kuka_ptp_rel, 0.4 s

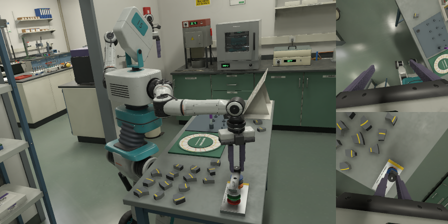R joints 88 140 -86 71 -90 93 -115, -83 -741 933, 0 1 -100, 72 -69 -1, 28. L joints 157 24 -137 66 -35 108 -155, 437 243 1277, 0 0 -100, 0 -100 0, 128. Torso joints 345. Base. Camera -918 -1236 1519, 66 67 -32, 69 -72 -10

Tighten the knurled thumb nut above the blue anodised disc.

R: PTP_REL {A1 0.05, A2 0.17, A3 0.03, A4 0.08, A5 0.12, A6 -0.16, A7 1.64}
R: GRIP(43.2)
